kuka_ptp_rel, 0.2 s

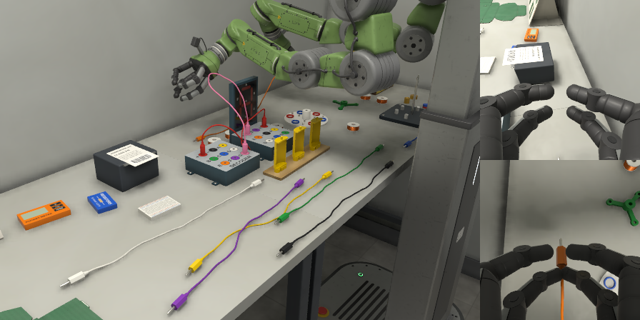R joints -18 9 76 19 91 144 -51, 564 -170 141, 2 -52 -86, -100 -4 0, 12, tips 18 -14 131, 18 14 130, -18 8 144, -18 -4 142. L joints -8 -13 82 35 80 119 -52, 549 349 175, 13 85 -51, 99 -15 1, 12, tips 18 14 131, 18 -14 130, -18 -16 146, -18 16 147. Torso joints 672. Base. Camera -429 1149 560, 61 -66 -43, -74 -68 0

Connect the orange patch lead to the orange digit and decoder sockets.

R: PTP_REL {A1 4.18, A2 -2.93, A3 1.50, A4 2.57, A5 1.89, A6 -2.56, A7 -2.18}
L: PTP_REL {A1 -5.79, A2 3.09, A3 -1.94, A4 -3.35, A5 -4.22, A6 5.81, A7 1.23}
L: GRIP(12.0)
